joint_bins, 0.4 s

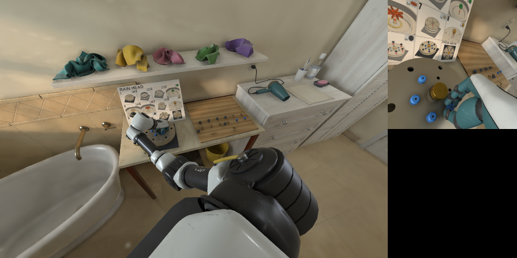R joints 34 -3 61 -39 -90 81, 554 -311 934, 1 0 -100, 14 -99 0, 6, tips 16 35 124, 23 54 125, 6 58 124, -10 43 56, -22 42 51. Torso joints 458. Base. Head -47 48. Camera 43 -59 1559, 46 -49 -74, -73 -68 0

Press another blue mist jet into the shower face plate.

128 128 141 124 119 121 79 127 117 127 128 140 126 129 138 128 128 126 133 128 126 130 128 128 128 128 128 128
